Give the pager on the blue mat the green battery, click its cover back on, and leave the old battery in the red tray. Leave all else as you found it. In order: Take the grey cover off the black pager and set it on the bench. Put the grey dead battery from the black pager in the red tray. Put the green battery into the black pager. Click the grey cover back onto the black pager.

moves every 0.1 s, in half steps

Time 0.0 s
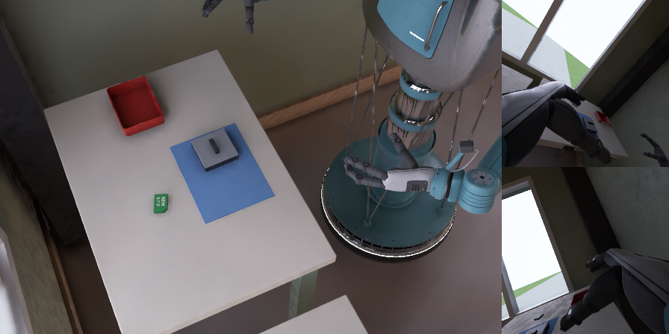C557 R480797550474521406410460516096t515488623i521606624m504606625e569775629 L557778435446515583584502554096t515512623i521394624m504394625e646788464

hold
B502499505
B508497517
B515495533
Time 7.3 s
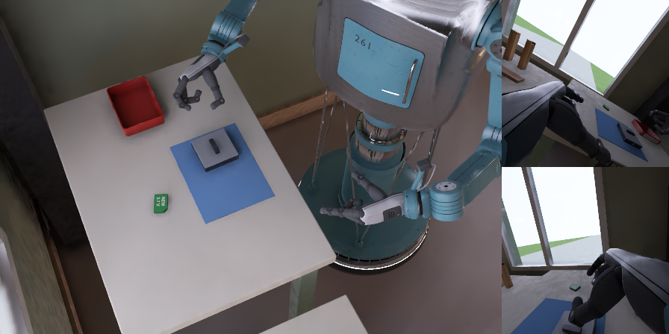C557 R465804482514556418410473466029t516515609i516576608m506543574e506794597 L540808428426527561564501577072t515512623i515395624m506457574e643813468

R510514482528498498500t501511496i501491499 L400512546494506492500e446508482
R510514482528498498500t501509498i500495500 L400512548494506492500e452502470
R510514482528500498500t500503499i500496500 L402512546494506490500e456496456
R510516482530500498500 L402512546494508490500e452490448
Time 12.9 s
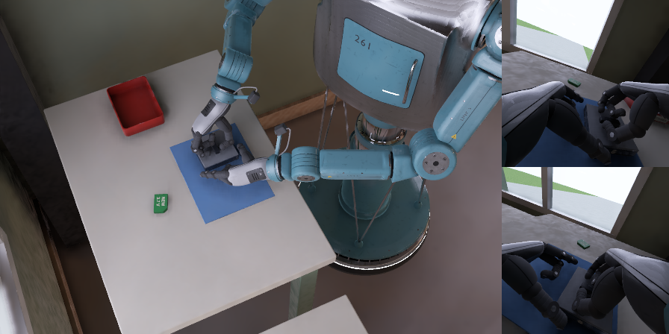C557 R472831470518591462410499457012t517527607i518566608m506543574e491801572 L476830464441547566574498567072t515512623i515395624m506457574e594802449

R500508500 L496506504e496496496
R502506500
R500500500 L500500500
L500498498
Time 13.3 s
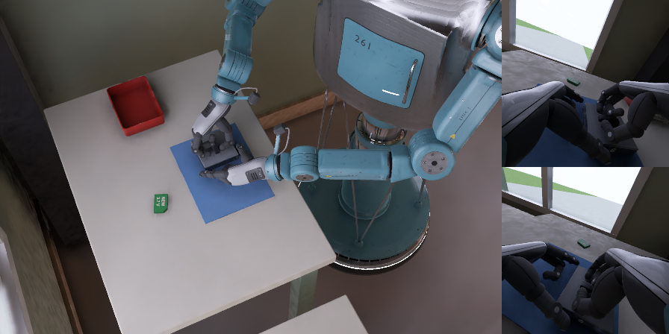C557 R472831470518591462410500457012t517528606i518566608m506543574e491802572 L475831465442547566574498567072t515512623i515395624m506457574e594801448

hold
hold
Rt500499500
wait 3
R502504500t500505500i500495500 L498504504
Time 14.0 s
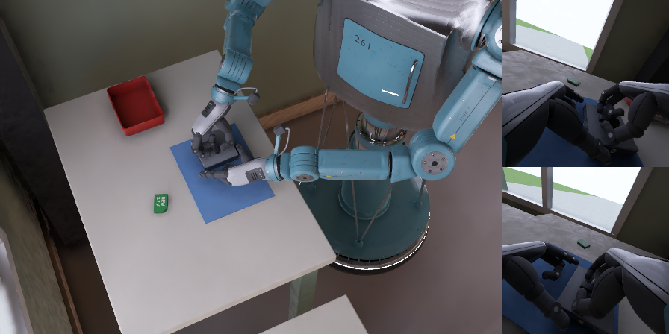C557 R472831470518591462410499457013t517527606i518566608m506543574e491802572 L475831465441547566574498567072t515512623i515395624m506457574e594801448

R502508500 L496506508
R500512502i500495500 L496506510e494496500
R498514502i501495500 L496506508e494494496
Ri501495500 L496506508500500498500e494494498
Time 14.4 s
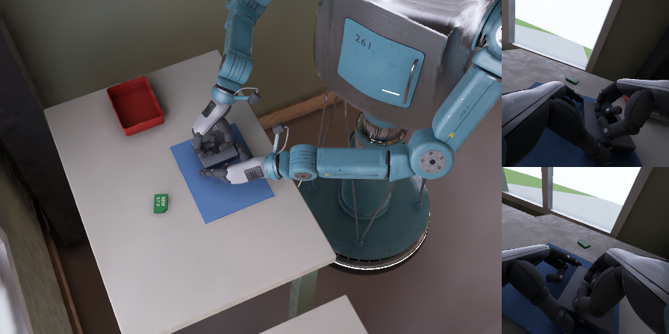C557 R472831470518590461410499456006t518531606i518560608m506543574e491801572 L475832467441547566574498567072t515512623i515395624m506457574e593800448

R500514502502500498500t499503500i500495500 L494506508e494496500
Rt499504500i500495500 L494504508e494496500
Rt499504500i500495500 L494502506e494498500
Rt499499500
